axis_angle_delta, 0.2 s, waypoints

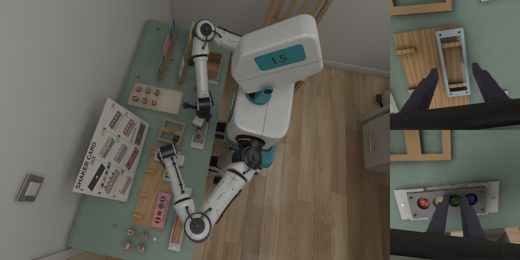R 269 34 29, 0 0 -100, -18 -98 0, 23. L 356 290 55, 1 0 -100, -100 -6 -1, 70. Base. Camera 223 479 1191, 5 -33 -94, -97 -25 3

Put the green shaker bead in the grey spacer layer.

right position: 0.0 0.0 0.3; rotation: 0.55 0.81 -0.19 0.1; gripper: 2.9
base: 0.0 0.0 0.0
